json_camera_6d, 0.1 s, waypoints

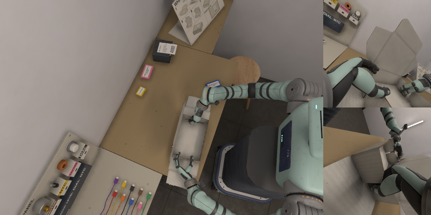R 171 68 1184, -33 24 91, -28 90 -34, 0, tips 12 34 104, 17 44 105, 3 44 104. L 121 248 1064, 26 -84 47, 96 27 -6, 52, tips 14 -8 105, 18 -73 105, 5 -73 105. Base. Camera 1977, -8 -37 -93
{"right": {"position": [0.171, 0.068, 1.184], "rotation": [0.902, 0.366, 0.228, -0.280, 0.899, -0.336], "gripper": 0.000, "thumb": [0.012, 0.034, 0.104], "index": [0.017, 0.044, 0.105], "middle": [0.003, 0.044, 0.104]}, "left": {"position": [0.121, 0.248, 1.064], "rotation": [0.074, -0.464, -0.883, 0.962, 0.266, -0.060], "gripper": 0.052, "thumb": [0.014, -0.008, 0.105], "index": [0.018, -0.073, 0.105], "middle": [0.005, -0.073, 0.105]}, "base": [0.000, 0.000, 0.000]}

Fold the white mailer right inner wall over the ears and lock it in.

{"right": {"position": [0.171, 0.068, 1.187], "rotation": [0.905, 0.363, 0.222, -0.280, 0.900, -0.334], "gripper": 0.000, "thumb": [0.013, 0.037, 0.103], "index": [0.017, 0.042, 0.104], "middle": [0.003, 0.043, 0.104]}, "left": {"position": [0.121, 0.251, 1.071], "rotation": [0.072, -0.472, -0.879, 0.960, 0.272, -0.067], "gripper": 0.059, "thumb": [0.007, -0.001, 0.104], "index": [0.018, -0.072, 0.105], "middle": [0.002, -0.076, 0.105]}, "base": [0.000, 0.000, -0.001]}
